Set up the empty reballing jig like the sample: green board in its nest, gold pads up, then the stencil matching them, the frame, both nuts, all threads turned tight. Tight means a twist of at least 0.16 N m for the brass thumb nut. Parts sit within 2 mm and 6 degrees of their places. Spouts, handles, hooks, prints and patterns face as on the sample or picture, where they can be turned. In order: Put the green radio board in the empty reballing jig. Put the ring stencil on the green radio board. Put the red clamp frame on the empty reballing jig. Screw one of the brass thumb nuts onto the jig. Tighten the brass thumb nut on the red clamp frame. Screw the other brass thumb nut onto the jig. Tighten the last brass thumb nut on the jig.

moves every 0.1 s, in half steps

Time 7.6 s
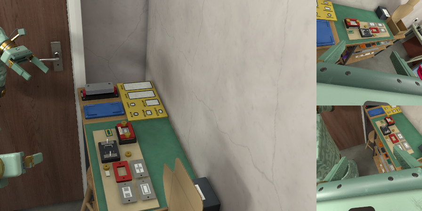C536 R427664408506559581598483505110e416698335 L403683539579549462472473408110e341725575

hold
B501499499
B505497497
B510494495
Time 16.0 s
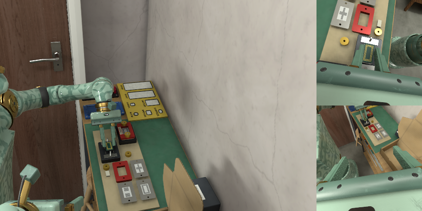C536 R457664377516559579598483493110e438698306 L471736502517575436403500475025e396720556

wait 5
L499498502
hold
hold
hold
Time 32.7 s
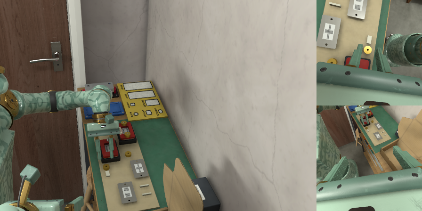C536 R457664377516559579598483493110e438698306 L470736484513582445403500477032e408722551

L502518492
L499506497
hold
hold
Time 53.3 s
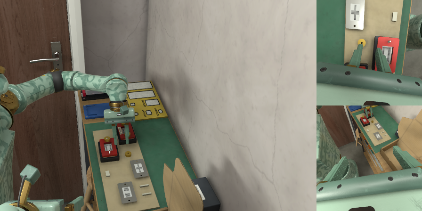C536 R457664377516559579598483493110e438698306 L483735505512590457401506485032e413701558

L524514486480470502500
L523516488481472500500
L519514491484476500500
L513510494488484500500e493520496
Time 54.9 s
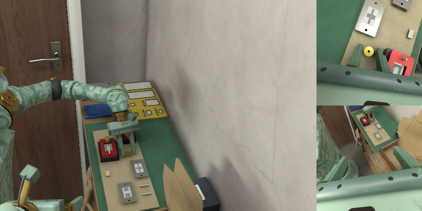C536 R457664377516559579598483493110e438698306 L489744501522582448408500460032e410709556

hold
hold
hold
L498498499500500500487
hold
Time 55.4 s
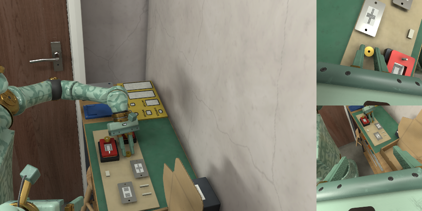C536 R457664377516559579598483493110e438698306 L489745501522582448408500460022e410709556

hold
hold
L500494500500500500496
L499484502
L494470499500492500500
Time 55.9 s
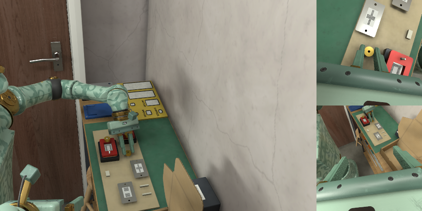C536 R457664377516559579598483493110e438698306 L489742502523582448408500460022e410709557

L487454495500480500500
L471450490500472500500
L454458484500468500500
L444470481500466500500
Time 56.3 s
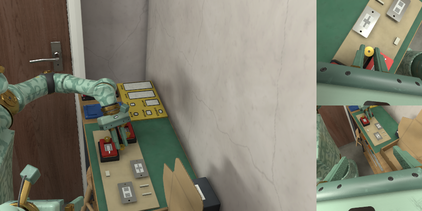C536 R457664377516559579598483493110e438698306 L482733499534582454419500441022e404704560

L443478478500468500500
L453488481500474500500
L467496490500482500500
L480502495497490501500
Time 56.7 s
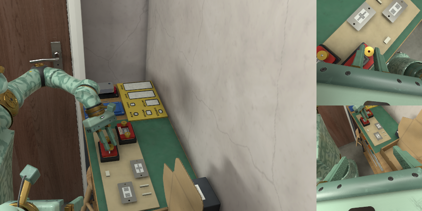C536 R457664377516559579598483493110e438698306 L473731496541582461430501428022e396698563

hold
L498500499500500500500
hold
hold
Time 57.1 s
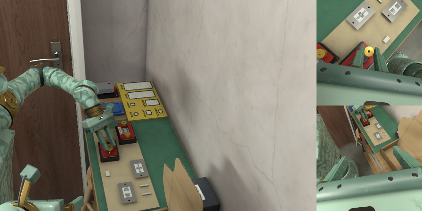C536 R457664377516559579598483493110e438698306 L472732495541582461431500428022e395697564

L499504497
L499510497
L499514497
L498516499
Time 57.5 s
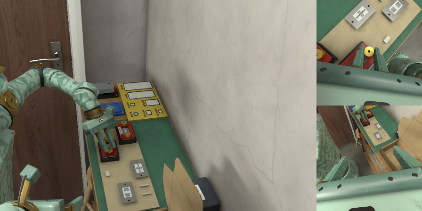C536 R457664377516559579598483493110e438698306 L472734495541582461431500428022e395698563

L499514502
L500512500
hold
L498500499500500500500
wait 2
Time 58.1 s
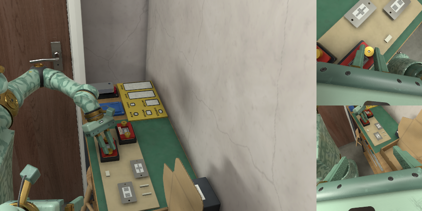C536 R457664377516559579598483493110e438698306 L472736495541582461431500428022e395699563

L500500500500500500510
L500500500500500500503
L499502502506500506500
L499502506514500515500
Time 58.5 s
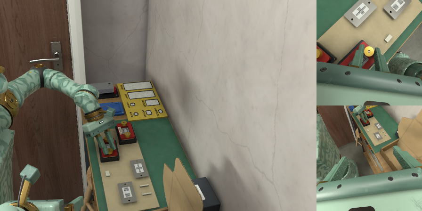C536 R457664377516559579598483493110e438698306 L472736495540584462431500428025e396700563

L496500511517500519500
L485500517516500516500
L481500517512500512500
L483500506
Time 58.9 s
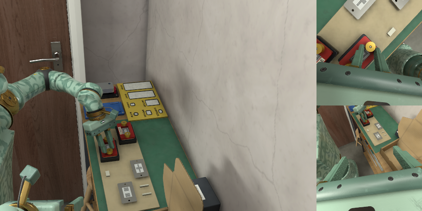C536 R457664377516559579598483493110e438698306 L470736498529591471431500428025e402701562

L494500490
L509498480
L520498474500500500500
L522498471
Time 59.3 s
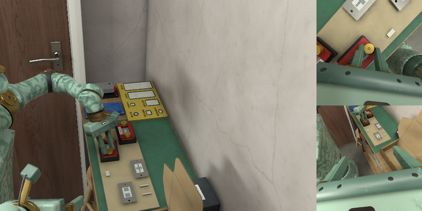C536 R457664377516559579598483493110e438698306 L472737496529592473431500427026e406703560

L518498478
L511498493
L501498505
L490498517
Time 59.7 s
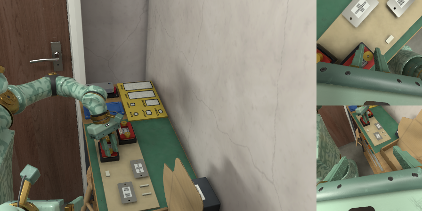C536 R457664377516559579598483493110e438698306 L474737494529592472431500428025e409705558

L480498523
L476498525
L478498517
L484498504
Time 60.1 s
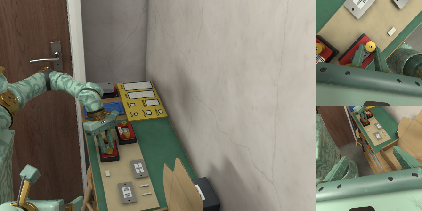C536 R457664377516559579598483493110e438698306 L470736498529592472431500428025e402701561

L494500490
L511500481
L520500474
L522500471
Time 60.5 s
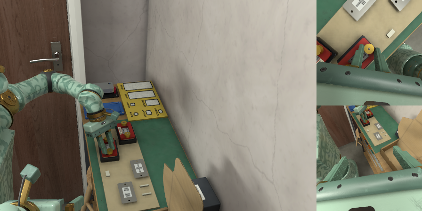C536 R457664377516559579598483493110e438698306 L472737496529592473431500427026e406703560

L517500480
L511500493
L503498506
L490498517
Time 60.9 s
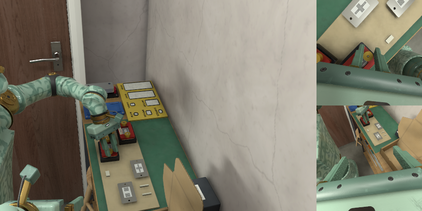C536 R457664377516559579598483493110e438698306 L474737494529592472431500428025e409705558

L480498523
L476498525
L478498517
L484498504
